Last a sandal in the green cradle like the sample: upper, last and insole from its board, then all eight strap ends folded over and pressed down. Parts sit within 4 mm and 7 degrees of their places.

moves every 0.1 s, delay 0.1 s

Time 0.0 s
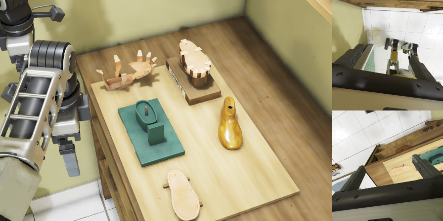C547 R456675390500600500482500598110e443631320 L424682450500600500518500402110e365626493

hold
B505500495
B518500483
B533499469
B545498457
R502501499 L503501499 B551498452
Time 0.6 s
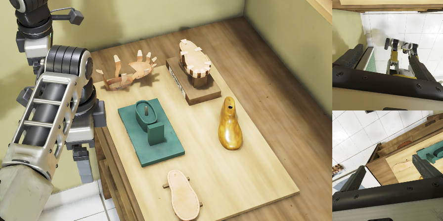C547 R466675385500600500489500599110e448631317 L438682447500600500511500401110e378626493

B549498454
B539499463
B524499476
hold
R498499501 L497499501
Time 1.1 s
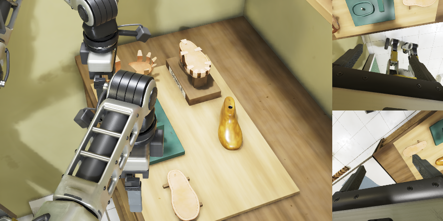C547 R488675372500600500503500600110e461631306 L469683437500600500498500400110e419626491

hold
hold
hold
hold
hold
hold
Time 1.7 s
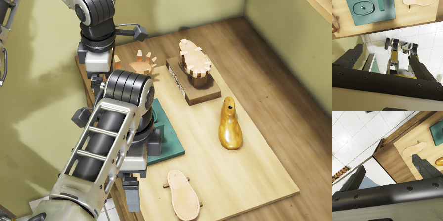C547 R487675372500600500502500600110e460631306 L467682437500600500498500400110e418626491

hold
hold
L501499503500499500500
L502498506499498499500
L504497510498497498500e492504505
L505497514498495498500e489505506
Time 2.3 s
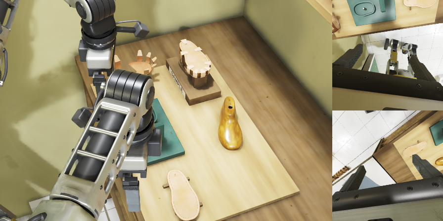C547 R487675372500600500502500600110e460631306 L468682439501600499500499400110e418627492

L506496517497494497500e487508508
L506496521496494497500e486511510
L506497524496493497500e485514511
L506498526495492497500e485518512
L506499527494492497500e484520512
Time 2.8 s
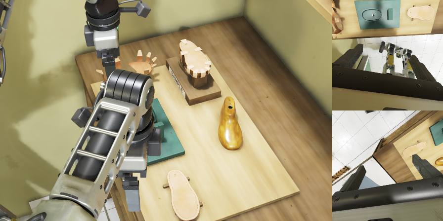C547 R487675372500600500502500600110e460631306 L471680450507599492512492401110e410632497

L506502527494493497500e485523512
L505505527493493497500e488526511
L506509525492494498500e489528511
L506512522491495498500e494533510
L507516519491496499500e498534508
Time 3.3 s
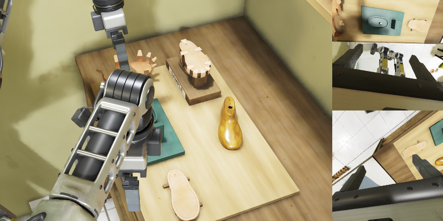C547 R487675372500600500502500600110e460631306 L474683465514597479523476406110e403646503

L509519514491498500500e504535506
L511521508492501500500e509535505
L514522501492503500500
Re500500500 L516523494493504501500e520532499
L518523489494506501500e524528497
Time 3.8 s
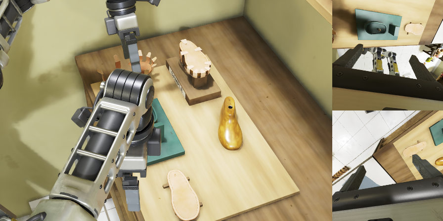C547 R487675372500600500502500600110e460631306 L480694469513592463523460411110e406665506

L521519483496508501500e529525494
L521518478498510501500e533522491
L522515475500511500500e535514489
L521512473501512501500e536509487
L521508471503513500500e536505485
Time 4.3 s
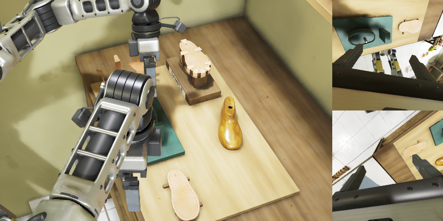C547 R487675372500600500502500600110e460631306 L492704458504590457508457410110e423678502

L521505472506513499500e537498483
L519501473507512499500e534492483
L517499475508512499500e532489482
L516497478510511498500e529486482
L515495481511510497500e526483482
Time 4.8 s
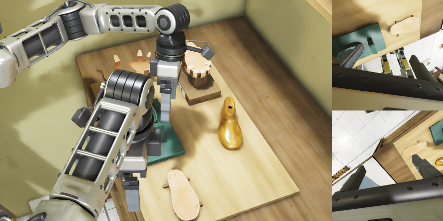C547 R487675372500600500502500600110e460631306 L502705443496595468485468406110e442676493

L514493485510509497500e522483483
L513492488510508498500e520482483
Re500500500 L511492490510507498500e516482484
L510491492510506497500e513483486
L508492494508505497500e509485489
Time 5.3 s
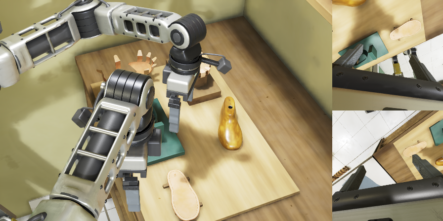C547 R487675372500600500502500600110e460631306 L509701436497599489469488406110e454667483

L506493496507504498500e508487490
L505494498506502498500e506491492
L504495498504502498500e503492495
L502498499
hold
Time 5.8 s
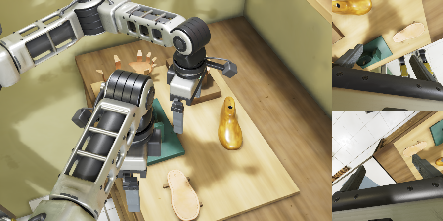C547 R487675372500600500502500600110e460631306 L512698434500600500463500407110e458660479

hold
B500500501
B501500506
B503500516
B505500529
L500500501 B507500541
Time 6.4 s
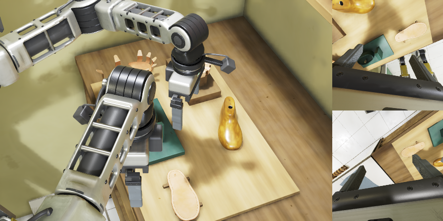C547 R488675376500600500499500600110e462631308 L511698438500600500467500406110e456660480

R500500501 B510501551
L500500501 B511501559
B512501566
R500500501 L499500501 B513500571
B514501575
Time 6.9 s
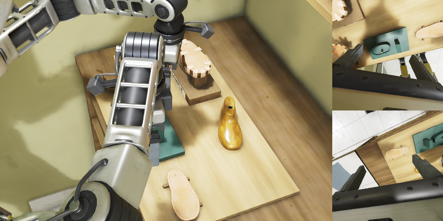C547 R492675399500600500477500597110e480631325 L501698465500600500488500401110e439660493

B514501577
B514501576
B514501573
B513501569
B512501563
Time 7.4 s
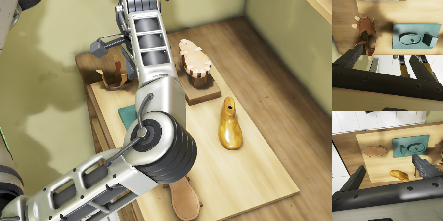C547 R489675429500600500450500587110e498631355 L478698495501600500517500401110e411660504

B510500555
B508500546
R500500499 B506500536
R500500499 L501500499 B505500524
B503500512
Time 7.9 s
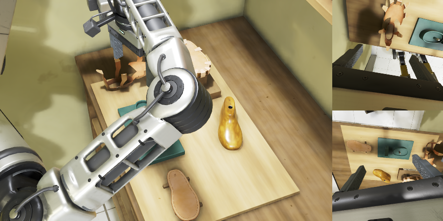C547 R482675447500600500436500576110e506631378 L460698510501600500534499406110e391660507

R501500499 L502500499
hold
hold
R500500500
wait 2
R510508503501510501475 L507508501500500500480
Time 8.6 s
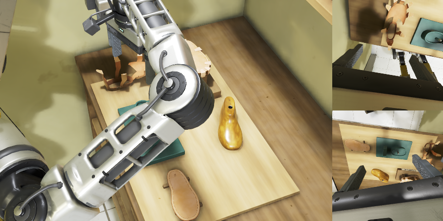C547 R482675448500600500435500576110e507631380 L460698510500600500535500406110e390660507

R520516507501522503500 L516518502
R529523511501530504500 L524527504
R532525512502534505500 L528532505
R534526512503535505500 L529534504
R535527512502536504500 L527533503
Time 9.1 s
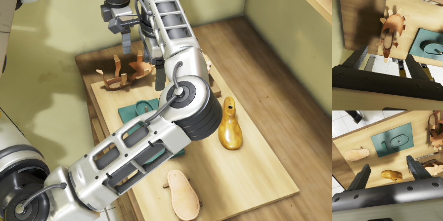C547 R495685452494600504478495597085e510636380 L471710512500600499535499406090e398664505

R534527513502536504500e505512500 L518528502501499499500
R534526513503536504500e505511500 L509522501
R534525513503536504500e505513502 L503511501
R535526513502535505500e503515505 L501503500
R535526513502535505500
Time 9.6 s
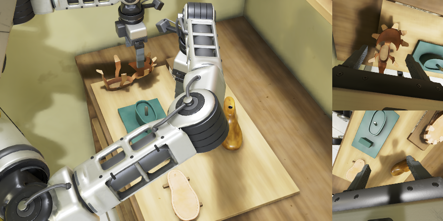C547 R514700459492599513545492589085e514644380 L478722513501600500536500407090e406670503

R535526514502536504500
R535525514502536504500
R535526513503536504500 L500500500
R534526513503536504500
R531526512502534504500
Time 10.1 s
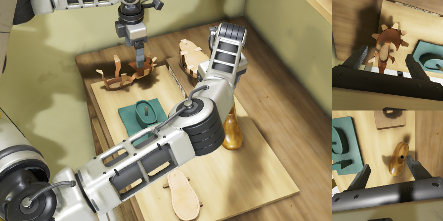C547 R534715467495597522592496539085e514654386 L478722513501600500536500407090e406670503

R523524509502529503500
R514520506502522502500
R507511503501512501500
hold
R500500500
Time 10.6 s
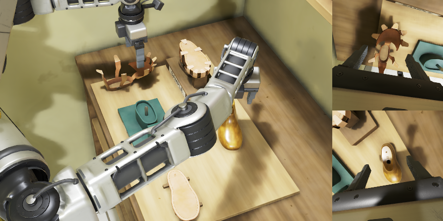C547 R543724470500597526600500499085e511662392 L478722513501600500536500407090e406670503

hold
R500502500 L500502500
R500512500 L500510500
R500525500 L500519500
R500533500 L500527500
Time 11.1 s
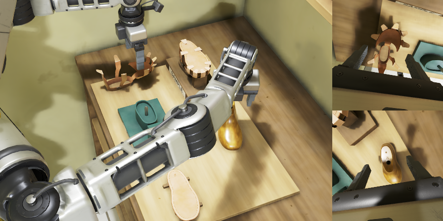C547 R543728470500597526600500500085e511663392 L477724513501600500536500407090e406671503

R500535501 L500529500e501510499
R499531501 L500525500
R499524500 L500518500
R500513500 L500510500
R500504500
